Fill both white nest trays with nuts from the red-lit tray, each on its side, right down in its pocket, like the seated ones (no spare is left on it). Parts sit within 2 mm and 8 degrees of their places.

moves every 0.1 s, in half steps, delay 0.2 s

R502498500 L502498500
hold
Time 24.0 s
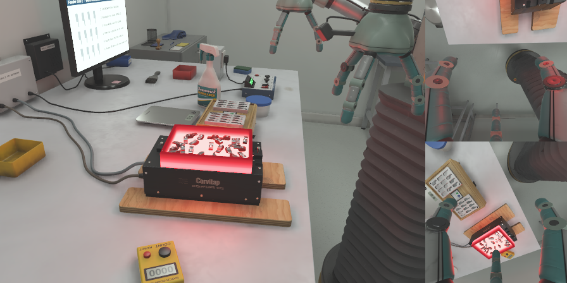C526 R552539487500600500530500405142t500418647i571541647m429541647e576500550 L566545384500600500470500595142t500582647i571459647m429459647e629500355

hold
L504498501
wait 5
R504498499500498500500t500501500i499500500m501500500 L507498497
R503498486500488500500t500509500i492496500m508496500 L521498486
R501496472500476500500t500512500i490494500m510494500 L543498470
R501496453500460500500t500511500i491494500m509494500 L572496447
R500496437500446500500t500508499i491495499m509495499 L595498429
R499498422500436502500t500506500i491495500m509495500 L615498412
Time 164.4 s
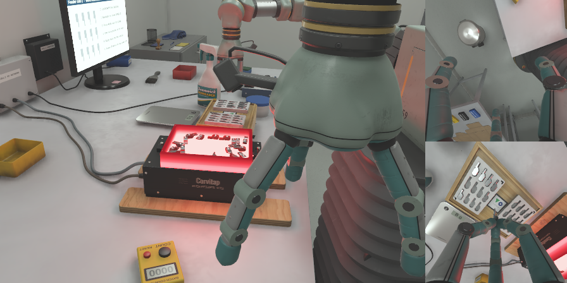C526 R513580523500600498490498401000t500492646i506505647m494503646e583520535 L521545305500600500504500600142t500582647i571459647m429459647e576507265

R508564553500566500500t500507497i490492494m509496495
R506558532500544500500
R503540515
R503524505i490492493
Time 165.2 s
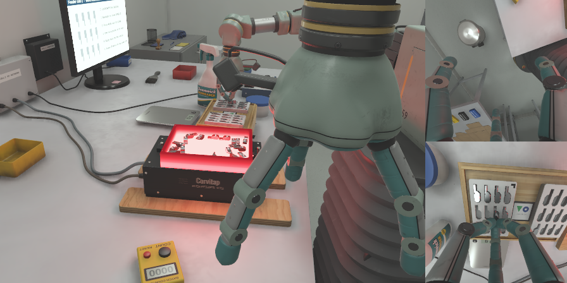C526 R514596536500600498439498421000t500492647i505505647m493503646e585529537 L521545305500600500504500600142t500582647i571459647m429459647e576507265

Rt500508495i489492492m510496494
Rm510495494
Rt500509495m511495494
hold
R503496496t500508497i490492494m509496495
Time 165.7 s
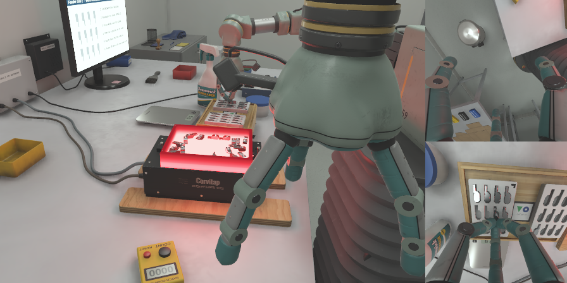C526 R514596536500600498439498421000t500491646i505505647m493502646e585529537 L521545305500600500504500600142t500582647i571459647m429459647e576507265

hold
hold
hold
R502500498502492500500
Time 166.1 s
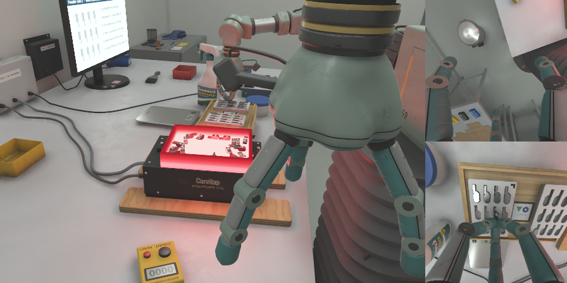C526 R514596535500600498439498421000t500492647i505505647m493502646e585529537 L521545305500600500504500600142t500582647i571459647m429459647e576507265

R502504498502484500500
R503506496502484500500
R500508498t500508495i490492492m510496494
R502508498
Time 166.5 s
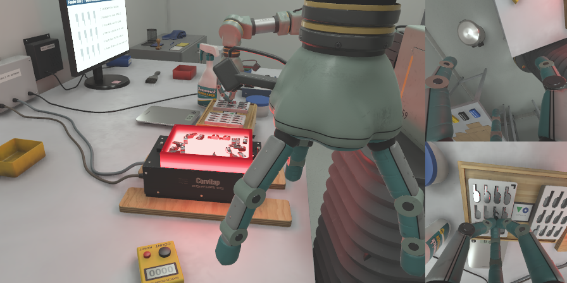C526 R514596535500600498442498419000t500492647i505505647m493502646e585529537 L521545305500600500504500600142t500582647i571459647m429459647e576507265

R502508498
R502506498
Rt500509495i489491492m511495493
Ri488491492
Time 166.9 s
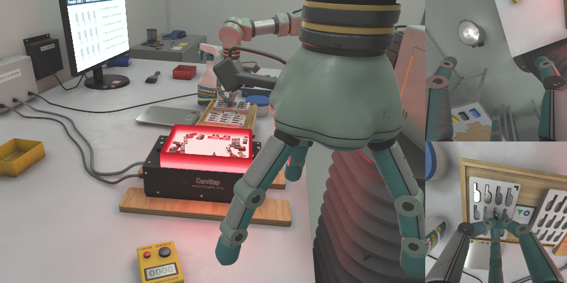C526 R514598535500600499445499416000t500491646i505505647m494502646e585529537 L521545305500600500504500600142t500582647i571459647m429459647e576507265

hold
Rt500510495
Rm512495493
Ri487490491
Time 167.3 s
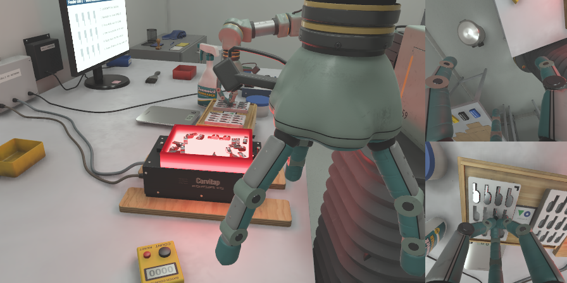C526 R514599535500600499445499416000t500492646i505505647m494502645e585530537 L521545305500600500504500600142t500582647i571459647m429459647e576507265

hold
Rt500509495i489491492m511495494
Rt500503497i496495495m504499497
Rt500497500i504500499m497503500
Rt500495500i507502500m494505501
Rt500495501
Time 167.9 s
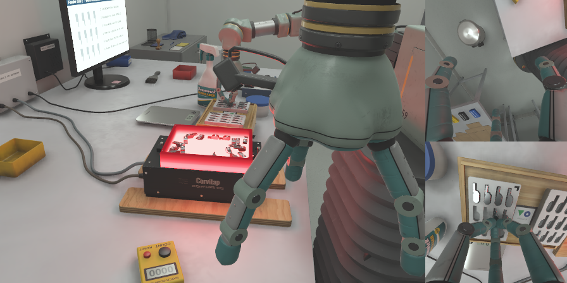C526 R514599535500600499445499416000t500491646i505505647m494502646e585530537 L521545305500600500504500600142t500582647i571459647m429459647e576507265

hold
hold
hold
Rt500497500i503502500m497502500
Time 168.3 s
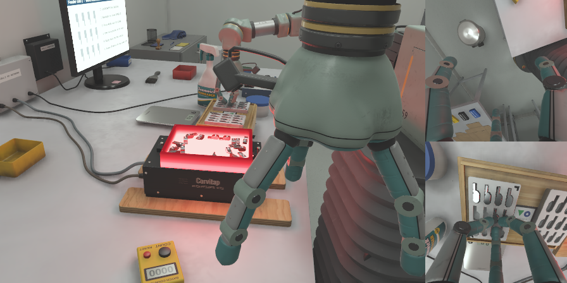C526 R514599535500600499445499416011t500486647i512507647m488507647e585530537 L521545305500600500504500600142t500582647i571459647m429459647e576507265

R502492500
R502486500
R502476498
R494470480502506500500t500494500i505503500m495503500
R479470449502514500500t500494500i505503500m495503500
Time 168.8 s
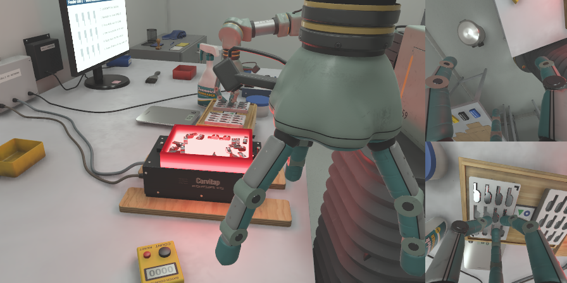C526 R514598535500600499445499416018t500483647i515509647m485509647e585529537 L521545305500600500504500600142t500582647i571459647m429459647e576507265

R467474428502520500500
R468480426502520500500
R475486442500516500500
R485490462500510500500e471486484
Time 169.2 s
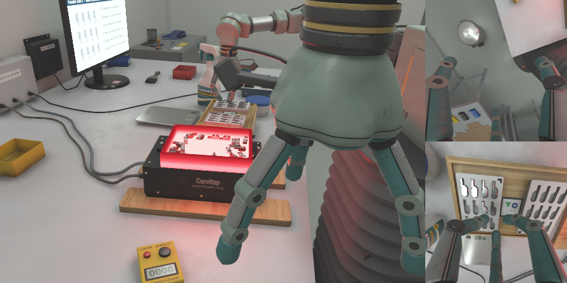C526 R511593528500600500439499421029t500477647i519511647m481511647e582528536 L521545305500600500504500600142t500582647i571459647m429459647e576507265

R494492478500506500500e482492490
R498494489e489494494
Re493500496
hold
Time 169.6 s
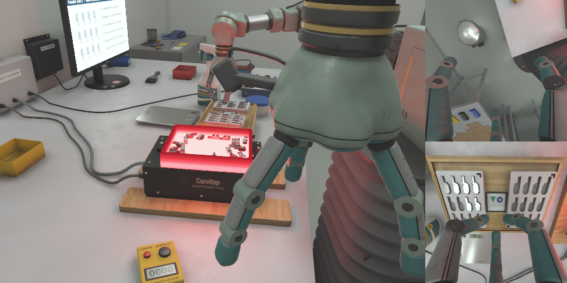C526 R508592522500600500434500424030t500477647i520511647m480511647e578526533 L521545305500600500504500600142t500582647i571459647m429459647e576507265

hold
hold
R503484482500486498500t500505500i496497500m504497500
R506472460501468496500
R506464426500442492500t500505500i496497500m504497500
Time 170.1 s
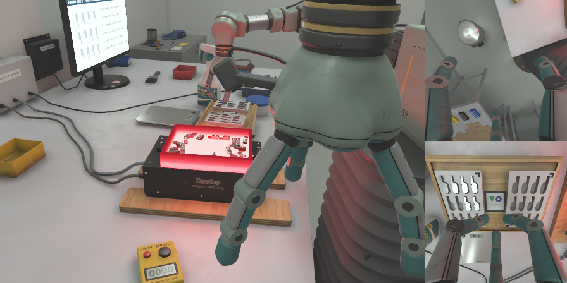C526 R507592521500600500434500425030t500477647i520511647m480511647e577526533 L521545305500600500504500600142t500582647i571459647m429459647e576507265

R508466398500420490500t500503499i496498498m504498498
R510470374499400485500t500501500i499500500m501500500
R511474361497388485500i499500500m501500500e435460448
R510476353493382482500
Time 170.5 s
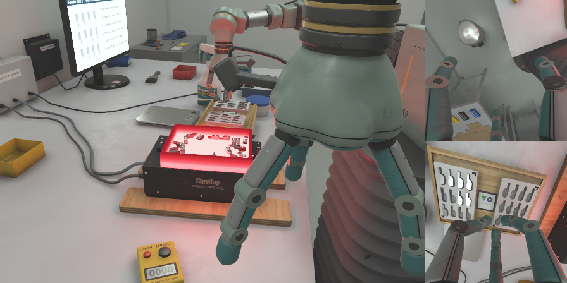C526 R508588512503600500456502410019t500483647i515508646m484508646e574523531 L521545305500600500504500600142t500582647i571459647m429459647e576507265

R513480352489382482500
R513484352487382481500
R513486352485382481500
R513490352481382480500
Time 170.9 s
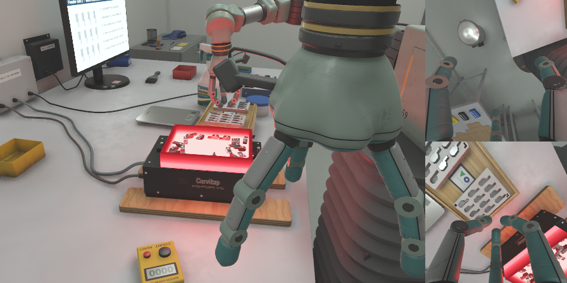C526 R509584489511599503519500402018t500483647i515509646m485509646e563516523 L521545305500600500504500600142t500582647i571459647m429459647e576507265

R511490351480382480500
R511492351478382479500
R510494353476384479500
R512498366476394479500
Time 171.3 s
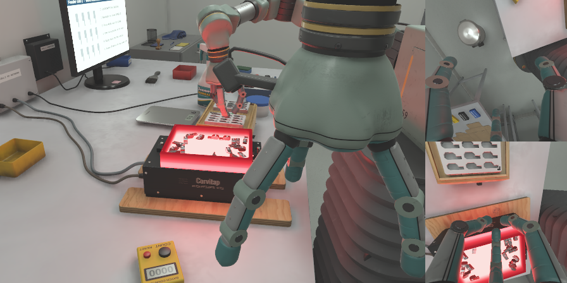C526 R511583465520598505575487435018t500483647i515508646m485508646e550512509 L521545304500600500504500600142t500582647i571459647m429459647e576507265

R511500382475408481500
R510502406478428486500
R508504430482444488500
R506506456489464494500
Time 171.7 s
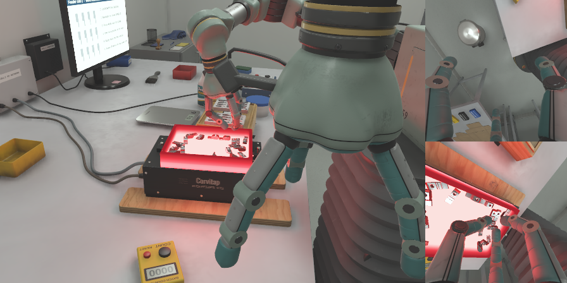C526 R512582442528596507596472492018t500483647i515508646m485508646e539511492 L521545304500600500504500600142t500582647i571459647m429459647e576507265

R505504476493478496500
hold
R503500496
hold
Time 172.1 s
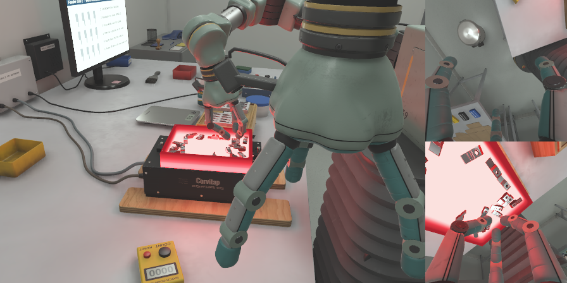C526 R513583432532595507593468519018t500483647i515508646m485508646e535512484 L521545304500600500504500600142t500582647i571459647m429459647e576507265

hold
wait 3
R503498505
hold
hold
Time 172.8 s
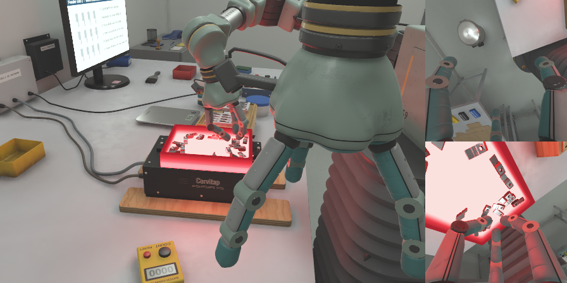C526 R513583432532595507592468520018t500483647i515508646m485508646e535513484 L521545304500600500504500600142t500582647i571459647m429459647e576507265

R501498504
hold
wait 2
R504520503500502500500
R502538502500504500500
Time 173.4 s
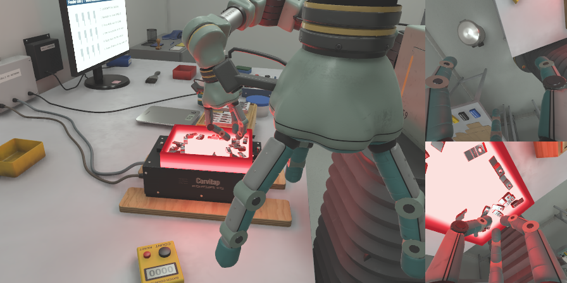C526 R513583432532595507592468520018t500483647i515508646m485508646e535513484 L521545304500600500504500600142t500582647i571459647m429459647e576507265

R502544502
R500534502
R498520502
R496510499
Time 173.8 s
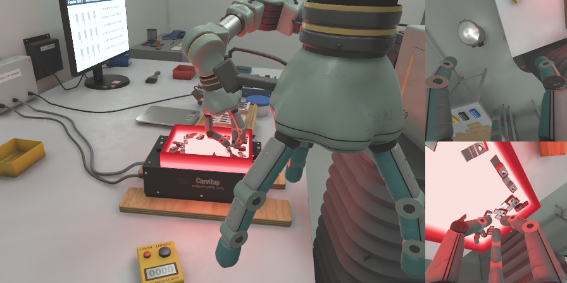C526 R513589432532594507593467519018t500483647i515508646m485508646e534516484 L521545304500600500504500600142t500582647i571459647m429459647e576507265

R496506499
R494504499t500495502
R492504500t500493503
R490502500t500492504
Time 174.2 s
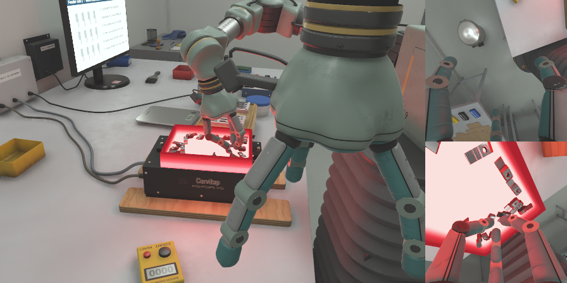C526 R511590432532595506593468519015t500488644i515508646m485508646e534517484 L521545304500600500505500600142t500582647i571459647m429459647e576507265

R490502500t500491504
R490502500t500490504
R490496498t500499500
R490488498t500503499
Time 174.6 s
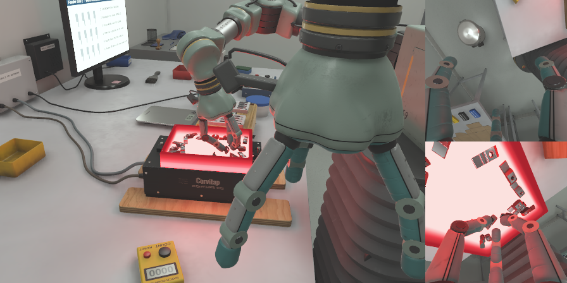C526 R509591432532595507593467519019t500481648i515508646m485508646e533518482 L521545304500600500504500600142t500582647i571459647m429459647e576507265

R492478498
R494468501498498500500
R498460502496486501500
R502456502489470502500
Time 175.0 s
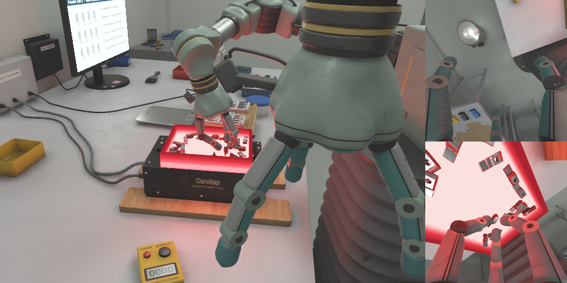C526 R507589431532595507593467519018t500482647i515508646m485508646e533517481 L521545304500600500504500600142t500582647i571459647m429459647e576507265

R504460501481446504500
R506466503475426505500
R506474503470406508500
R506482503470396508500
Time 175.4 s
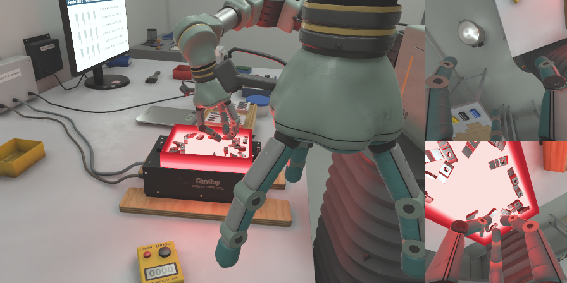C526 R507583431529595506588471538018t500483647i515508646m485508646e534513481 L521545304500600500504500600142t500582647i571459647m429459647e576507265

R506486503469388510500
R506490503472386509500
R506494503474384509500
R506498503476382510500
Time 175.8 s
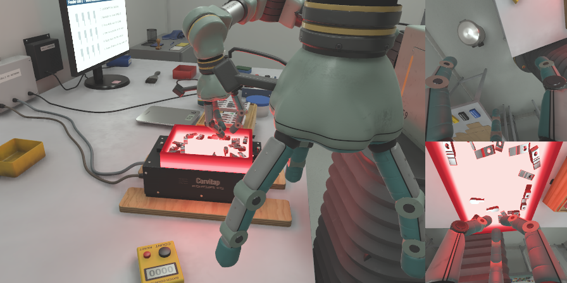C526 R507580431521598505552485584018t500483647i515508646m485508646e536510484 L521545304500600500504500600142t500582647i571459647m429459647e576507265

R506500503477382512500
R506502503481382513500
R506506503483382513500
R506508503487384514500
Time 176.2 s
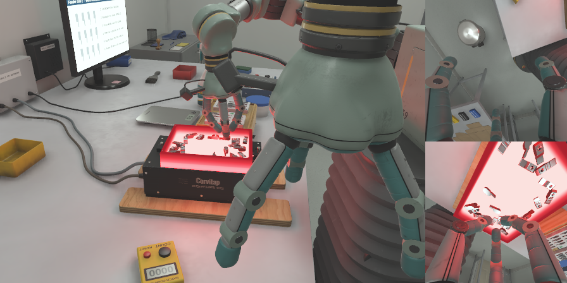C526 R508580431513599503490499599018t500483647i515508646m485508646e538509488 L521545304500600500504500600142t500582647i571459647m429459647e576507265

R506512503489394512500
R504514503492406511500
R504516501494424509500
R504516503496442507500
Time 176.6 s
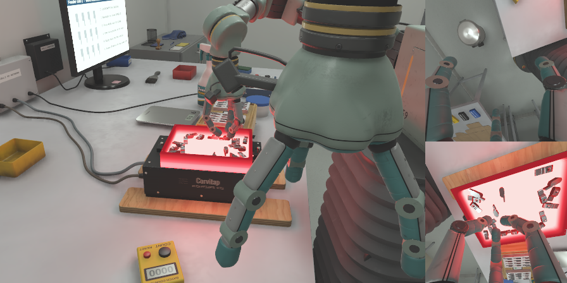C526 R508582432504600501433502574018t500483647i515508646m485508646e540509491 L521545304500600500504500600142t500582647i571459647m429459647e576507265

R504514503499462506500
R504510503500478502500
R504506501
hold
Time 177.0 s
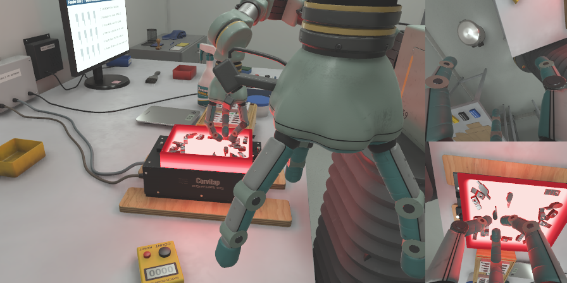C526 R508585432500600500413500549018t500483647i515508646m485508646e540510492 L521545304500600500504500600142t500582647i571459647m429459647e576507265

hold
hold
R504510503500498502500
R506522503500496502500
R507528505
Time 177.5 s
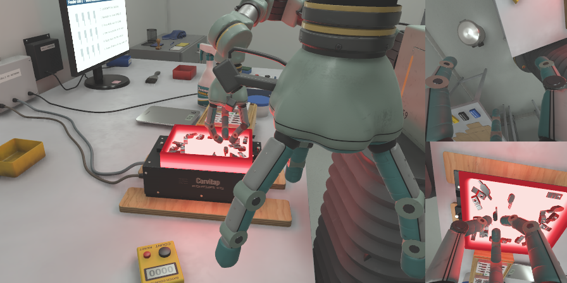C526 R508586431500600500411500546018t500483647i515508646m485508646e540510492 L521545304500600500504500600142t500582647i571459647m429459647e576507265

R506524503
R504518503
Rt500505500i497498500m503498500
Rt500506500i496498500m504498500
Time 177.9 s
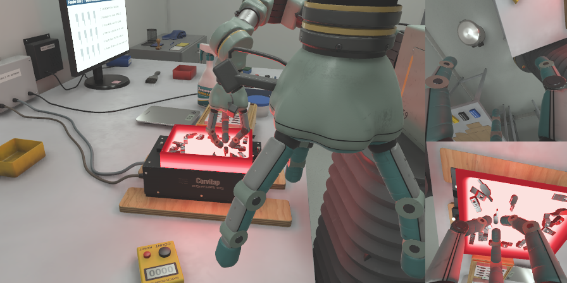C526 R508590432500600500411500545018t500483647i515508646m485508646e539512493 L521545304500600500504500600142t500582647i571459647m429459647e576507265

Rt500506500i496498500m504498500
Rt500506500i496498500m504498500
Rt500506500i496497500m504498500
Rt500506500i496497500m504497500
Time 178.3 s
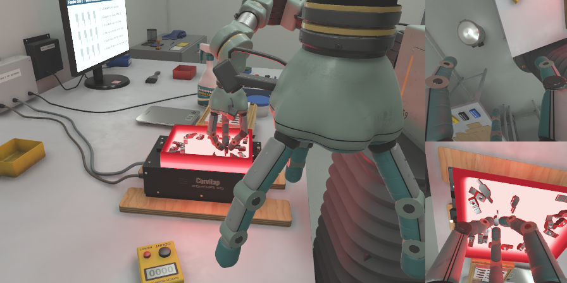C526 R508591432500600500411500545010t500488647i512507647m488507647e539513493 L521545304500600500504500600142t500582647i571459647m429459647e576507265

Ri496497500m504497500
Rt500503499i500500499m505497499
Rt500503498i496498498m503498498
Rt500508496i491495495m508495495
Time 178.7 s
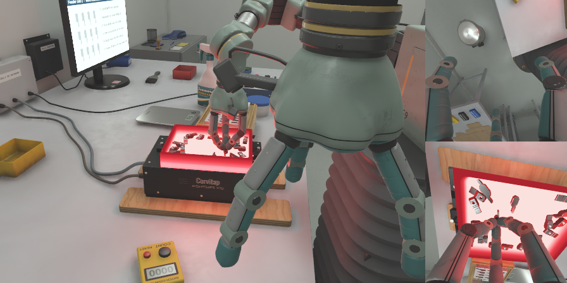C526 R508591432500600500411500545002t500493648i509505648m491505647e539513493 L521545304500600500504500600142t500582647i571459647m429459647e576507265

Rt500511494i486492492m512493492
Rt500513493i485490490m514491491
hold
Rt500509495i490492493m510494494
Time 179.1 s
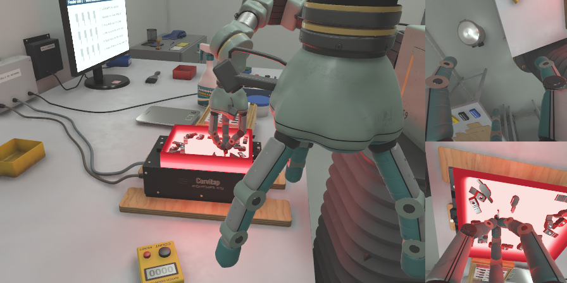C526 R509591432500600500411500545001t500494647i508506647m493505647e539513493 L521545304500600500504500600142t500582647i571459647m429459647e576507265

Rt500510495i488491493m511493493
Rt500511494i487490491m512492492
Rt500512493i486490490m514492491
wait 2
R504492503
R504484503
R502470502t500511495i488490492m511493493
R502462500t500509495i490491493m509494494
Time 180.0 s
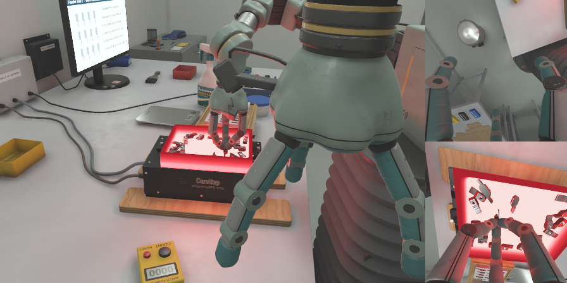C526 R509591432500600500411500545000t500494647i507507647m493505647e539513493 L521545304500600500504500600142t500582647i571459647m429459647e576507265

R502462500
R502468500
R502476502
R502484502
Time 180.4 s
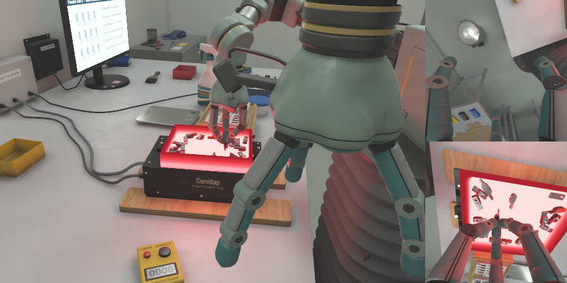C526 R509586432500600500411500545000t500494647i507507647m493505646e540510493 L521545304500600500504500600142t500582647i571459647m429459647e576507265

hold
hold
hold
R504494509500516500500
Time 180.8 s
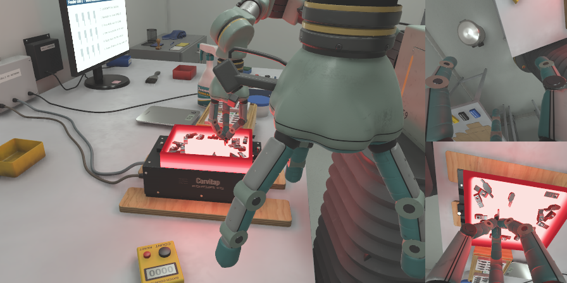C526 R508583432500600500411500545000t500494647i507507647m493504646e541509493 L521545304500600500504500600142t500582647i571459647m429459647e576507265

R505492517500536500500
R506492530500564500500
R506494540500584500500
R507496548500602500500
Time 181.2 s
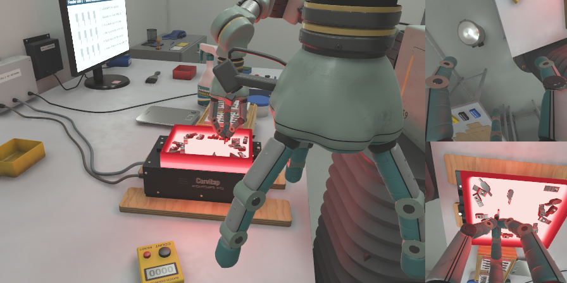C526 R509583433500600500416500555000t500494647i507507647m493504646e541509494 L521545304500600500504500600142t500582647i571459647m429459647e576507265

R508498553500612500500
R509498557500620500500t500510494i489491492m510493493
R509498557500622500500t500511494i488490492m512493492
R509500557500622500500t500513493i486489490m513492491e525510540
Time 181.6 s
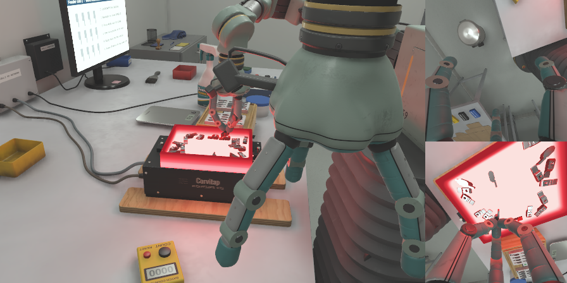C526 R510582441500600500458500591000t500494647i507507647m493504646e544510500 L521545304500600500505500600142t500582647i571459647m429459647e576507265

R508500554500622500500
R509500557500624500500
R509502557500624500500
R509502557502624500500
